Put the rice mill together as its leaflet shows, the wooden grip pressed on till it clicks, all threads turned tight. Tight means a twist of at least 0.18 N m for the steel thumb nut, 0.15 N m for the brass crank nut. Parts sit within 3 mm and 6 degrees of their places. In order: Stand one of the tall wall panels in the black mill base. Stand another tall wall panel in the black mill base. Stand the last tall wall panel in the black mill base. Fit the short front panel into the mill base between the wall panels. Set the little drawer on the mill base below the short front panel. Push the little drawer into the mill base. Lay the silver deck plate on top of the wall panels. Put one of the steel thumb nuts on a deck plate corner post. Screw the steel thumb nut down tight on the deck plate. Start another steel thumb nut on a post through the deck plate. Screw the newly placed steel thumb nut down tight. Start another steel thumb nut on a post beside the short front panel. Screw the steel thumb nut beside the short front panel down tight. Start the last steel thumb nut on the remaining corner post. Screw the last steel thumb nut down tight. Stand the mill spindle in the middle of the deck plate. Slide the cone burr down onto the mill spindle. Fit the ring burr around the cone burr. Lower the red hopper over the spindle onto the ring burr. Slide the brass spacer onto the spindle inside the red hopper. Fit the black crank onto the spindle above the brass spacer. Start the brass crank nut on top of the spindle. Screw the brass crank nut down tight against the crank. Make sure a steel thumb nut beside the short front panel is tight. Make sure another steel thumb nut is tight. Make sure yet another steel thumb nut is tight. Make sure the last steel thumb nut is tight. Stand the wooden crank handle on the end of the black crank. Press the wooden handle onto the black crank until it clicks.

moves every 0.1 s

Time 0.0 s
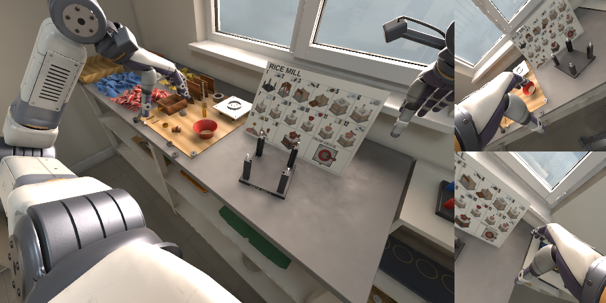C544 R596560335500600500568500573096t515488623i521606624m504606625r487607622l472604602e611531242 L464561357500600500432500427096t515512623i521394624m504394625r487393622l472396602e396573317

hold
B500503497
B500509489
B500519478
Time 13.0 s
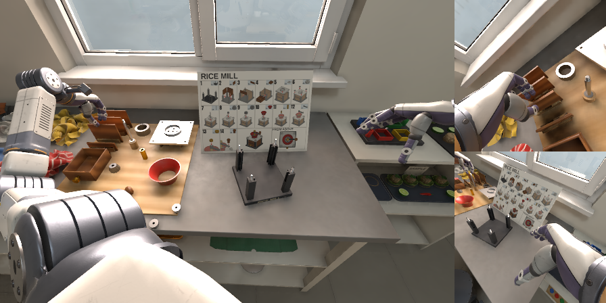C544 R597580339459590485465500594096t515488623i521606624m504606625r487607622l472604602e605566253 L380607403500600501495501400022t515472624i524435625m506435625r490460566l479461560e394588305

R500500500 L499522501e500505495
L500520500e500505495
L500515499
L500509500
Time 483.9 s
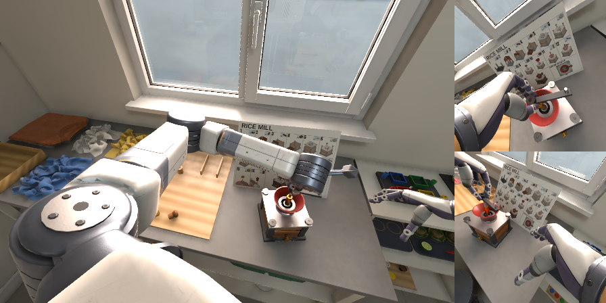C544 R619632317457590493483500599096t515488623i521606624m504606625r487607622l472604602e612598224 L555630342510599498499499400013t515468624i524441625m506439625r490457556l478458551e474578350

Lt500488496i499505498
Lt500487496
Lt501483494i499507497m500509496
L500500499t501482494i498508497m500510496
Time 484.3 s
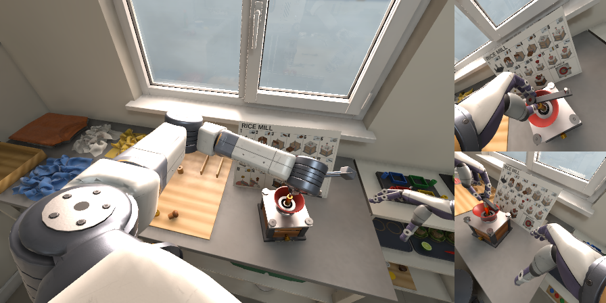C544 R619632317457590493483500599096t515488623i521606624m504606625r487607622l472604602e612598224 L555631342513599500499500400013t515468624i524441625m506439625r490457556l478458551e473579350

Lt501481494
Lt502479492i498509497m499511495
hold
Lt502480493
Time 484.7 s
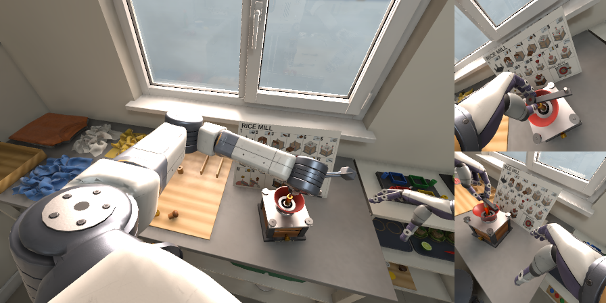C544 R619632317457590493483500599096t515488623i521606624m504606625r487607622l472604602e612598224 L555631342513599500499500400013t515468623i524441625m506439625r490457556l478458551e473579350

hold
hold
L499499499501501495500t501482494i498508497m500510496
L498498498502502492500t501483494
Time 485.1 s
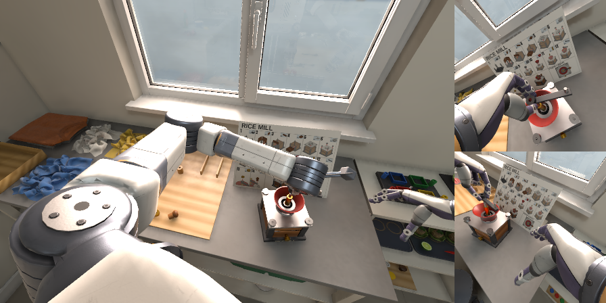C544 R619632317457590493483500599096t515488623i521606624m504606625r487607622l472604602e612598224 L555630342514599500498501400013t515468624i524441625m506439625r490457556l478458551e472579350

L497498497503502490500t501484495i498507498m500509497
L498498498503501491500
Lt501485495i499507498
L500500500500500497500t501486496i499506498
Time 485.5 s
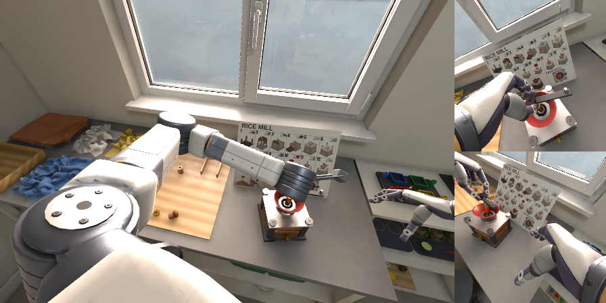C544 R619632317457590493483500599096t515488623i521606624m504606625r487607622l472604602e612598224 L555630341525597503497504400013t515468624i524441625m506438625r490457556l478458551e467580350

Lt501487496m500508497
Lt501488496i499505498
Lm500507497
L500499500500499502500
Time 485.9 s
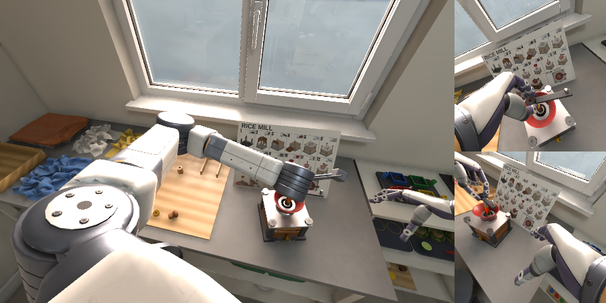C544 R619632317457590493483500599096t515488623i521606624m504606625r487607622l472604602e612598224 L555630341526596503497504400014t515469624i524441625m507439625r490457556l478458551e467580350

L501499500499498506500t501485496i499506498m499508497
L502499500498496508500t502482495i498507498m499509496
L501500501498496508500t502481494m499510496
L501503501498497506500t502483494
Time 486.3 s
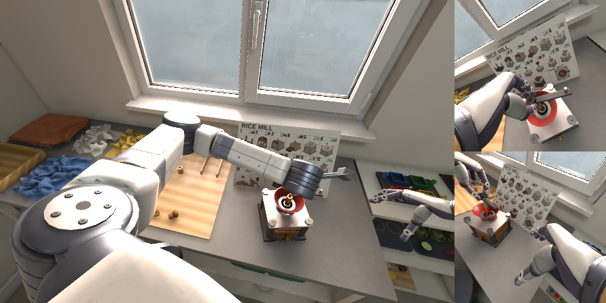C544 R619632317457590493483500599096t515488623i521606624m504606625r487607622l472604602e612598224 L555630341518598502500502400013t515468624i524441625m506439625r490457556l478458551e471580350

L500505501499498504500t501486495m500508496
L500507500t500488496i499506498m500507497
L499508500t500489497
L500506500i499505498e498499501
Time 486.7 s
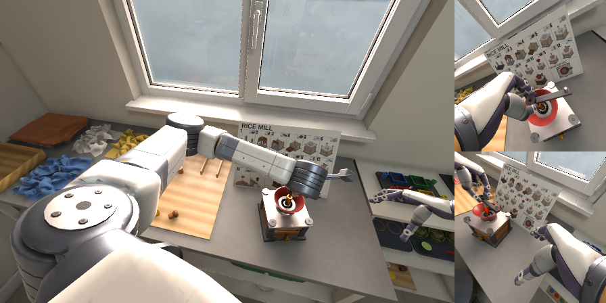C544 R619632317457590493483500599096t515488623i521606624m504606625r487607622l472604602e612598224 L555632341514599501502501400014t515468624i523441625m506439625r490457556l478458551e473581349

Lt500488496
L500501500
hold
Lt501485495i499506498m500508497
